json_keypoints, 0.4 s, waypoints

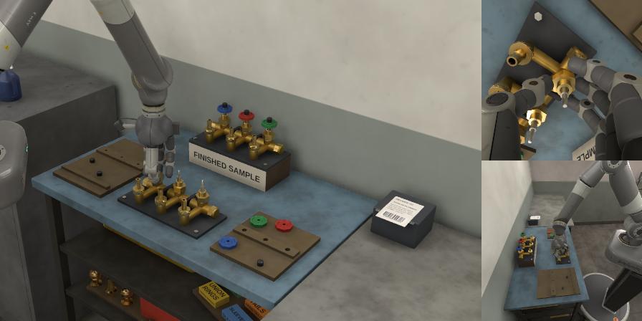R 473 206 71, 0 1 -100, 31 95 1, 27, tips 0 -23 175, 30 16 176, 0 27 179, -30 16 176. Base. Camera 324 -1283 917, 22 85 -48, 97 -24 2
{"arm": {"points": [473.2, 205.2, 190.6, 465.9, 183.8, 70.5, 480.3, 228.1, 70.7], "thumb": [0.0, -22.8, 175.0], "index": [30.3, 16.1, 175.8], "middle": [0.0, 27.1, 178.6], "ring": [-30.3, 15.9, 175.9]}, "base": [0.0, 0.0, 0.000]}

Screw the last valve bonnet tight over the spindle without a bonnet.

{"arm": {"points": [471.0, 207.5, 190.9, 456.5, 201.0, 70.9, 485.7, 214.2, 71.0], "thumb": [0.0, -11.1, 171.0], "index": [30.3, 15.1, 175.8], "middle": [0.0, 11.1, 174.6], "ring": [-30.3, 14.7, 175.9]}, "base": [-0.1, 0.0, 0.000]}
